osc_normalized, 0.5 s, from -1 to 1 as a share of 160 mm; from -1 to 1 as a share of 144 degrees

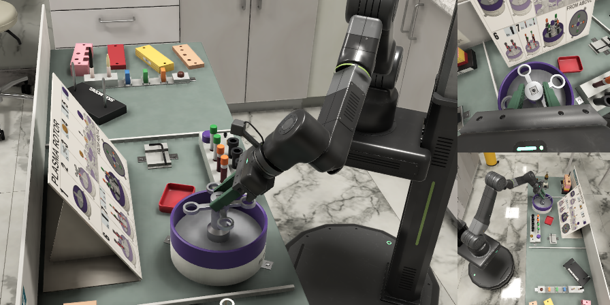R 279 679 149, 65 11 -75, 18 -98 0, 37. Base. Camera -34 1623 932, 25 -79 -56, -95 -32 4

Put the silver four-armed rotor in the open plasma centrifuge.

[0.001, -0.001, -0.002, 0.000, 0.000, 0.000, 0.06, 0.000, 0.000, 0.000]
